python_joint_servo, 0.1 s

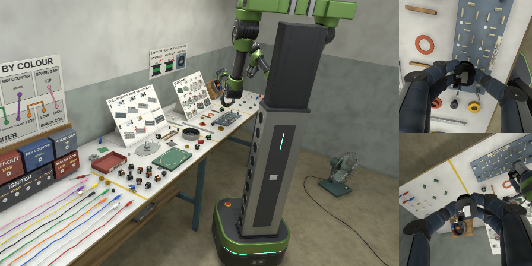R joints -38 16 113 -53 -111 -105, 512 -9 344, 27 3 -96, -49 86 -11, 15, tips 0 -17 144, 12 15 145, -12 15 146. L joints -1 5 92 35 -111 63, 483 153 123, 12 0 -99, -56 -82 -7, 15, tips 0 16 144, 12 -16 146, -12 -16 146. Torso joints 774. Base. Camera -1551 735 914, 88 -17 -45, -15 -99 9
right.servo_j([-0.670, 0.278, 1.971, -0.917, -1.936, -1.826])
right.gripper.move(0.015)
right.move_thumb(0.000, -0.017, 0.144)
right.move_index(0.012, 0.015, 0.145)
right.move_middle(-0.012, 0.015, 0.146)
left.servo_j([-0.021, 0.090, 1.599, 0.610, -1.930, 1.100])
left.gripper.move(0.015)
left.move_thumb(0.000, 0.016, 0.144)
left.move_index(0.012, -0.016, 0.146)
left.move_middle(-0.012, -0.016, 0.146)
torso.move(0.774)
base.move(0.000, 0.000, 0.000)

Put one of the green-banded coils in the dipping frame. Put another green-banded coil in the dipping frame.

right.servo_j([-0.669, 0.279, 1.969, -0.916, -1.935, -1.826])
right.gripper.move(0.000)
right.move_thumb(0.000, -0.008, 0.141)
right.move_index(0.012, 0.007, 0.142)
right.move_middle(-0.012, 0.007, 0.143)
left.servo_j([-0.021, 0.092, 1.596, 0.610, -1.930, 1.100])
left.gripper.move(0.001)
left.move_thumb(0.000, 0.009, 0.141)
left.move_index(0.012, -0.009, 0.144)
left.move_middle(-0.012, -0.010, 0.144)
